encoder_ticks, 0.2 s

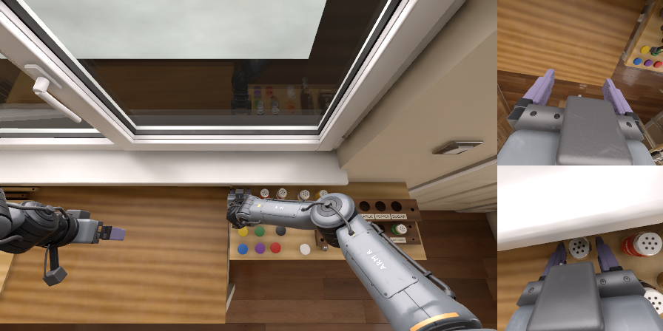R joints 48 -4 -123 55 -17 -51 138, 456 36 51, 61 0 -79, 0 -100 0, 57. L joints 19 95 -34 141 -77 -9 138, 254 388 386, 0 0 -100, 0 -100 0, 94. Torso joints 699. Base. Head 0 69. Camera 216 0 986, 36 0 -93, 0 -100 0
2600,2006,647,2678,1851,1465,3613,57,2265,3125,1660,3650,1172,1948,3615,94,699,0,0,2048,2049,2830

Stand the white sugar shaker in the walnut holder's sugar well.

2595,1999,642,2654,1859,1483,3604,29,2265,3126,1659,3650,1173,1949,3614,94,699,0,0,2048,2050,2830
